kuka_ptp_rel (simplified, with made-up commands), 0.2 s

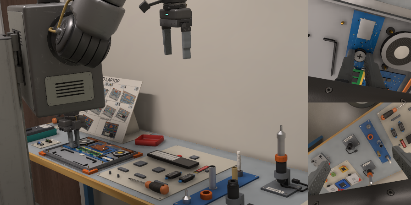R joints 153 13 -126 128 -38 38 -156, 369 -114 1291, 0 0 -100, 0 100 0, 110. L joints 54 86 -116 85 -28 2 21, 217 672 830, 0 0 -100, 94 34 0, 18. Torso joints 877. Base. Camera -189 -1300 1457, 37 90 -23, 92 -39 -6

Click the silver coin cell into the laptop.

L: PTP_REL {A1 -0.05, A2 -0.02, A3 -0.02, A4 -0.01, A5 0.08, A6 -0.05, A7 0.02}
L: GRIP(33.4)
